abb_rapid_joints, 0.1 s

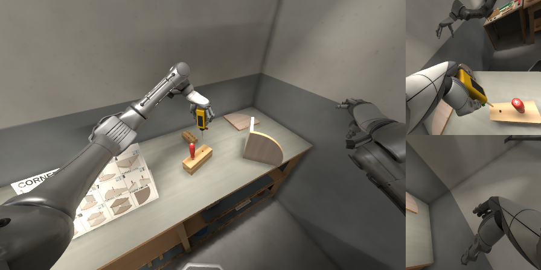R joints 1 60 6 125 10 -55 34, 606 -543 384, 59 -37 -72, 78 5 62, 104, tips 9 -10 133, 25 112 135, 6 112 136, -11 113 132. L joints 69 24 -33 69 93 -93 -54, 707 25 299, -1 -5 -100, 27 96 -6, 35, tips 15 -26 133, 27 -76 136, 6 -78 135, -12 -65 130. Torso joints 825. Base. Head 2 42. Camera 140 0 711, 75 3 -67, 3 -100 0
T_ROB_R: MoveAbsJ [1.4,59.9,6.1,124.6,10.4,-55.5,33.9], vmax, fine, tool0;
T_ROB_R: g_MoveTo 103.7;
T_ROB_R: Set_thumb [8.8,-10.1,132.9];
T_ROB_R: Set_index [24.8,112.2,134.9];
T_ROB_R: Set_middle [6.3,112.2,135.5];
T_ROB_R: Set_ring [-11.1,113.0,131.7];
T_ROB_L: MoveAbsJ [69.3,24.4,-33.3,69.0,93.1,-92.8,-54.3], vmax, fine, tool0;
T_ROB_L: g_MoveTo 35.1;
T_ROB_L: Set_thumb [14.6,-26.1,133.4];
T_ROB_L: Set_index [26.6,-76.4,135.7];
T_ROB_L: Set_middle [6.4,-78.4,135.4];
T_ROB_L: Set_ring [-11.6,-65.4,130.4];
Set_torso [824.9];
Set_base [0.0,0.0,0.0];
Set_head [1.9,41.6];

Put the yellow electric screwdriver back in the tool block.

T_ROB_R: MoveAbsJ [1.4,59.9,6.1,124.8,10.4,-55.6,34.0], vmax, fine, tool0;
T_ROB_R: g_MoveTo 103.6;
T_ROB_R: Set_thumb [8.3,-10.3,133.4];
T_ROB_R: Set_middle [6.3,112.4,135.5];
T_ROB_R: Set_ring [-11.1,113.1,131.7];
T_ROB_L: MoveAbsJ [67.9,22.1,-35.1,65.0,91.9,-92.7,-59.6], vmax, fine, tool0;
T_ROB_L: g_MoveTo 20.2;
T_ROB_L: Set_thumb [25.6,-74.1,110.4];
T_ROB_L: Set_index [22.0,-44.4,123.6];
T_ROB_L: Set_middle [5.6,-58.5,127.6];
T_ROB_L: Set_ring [-11.6,-68.9,131.3];
Set_base [0.1,-0.1,0.0];
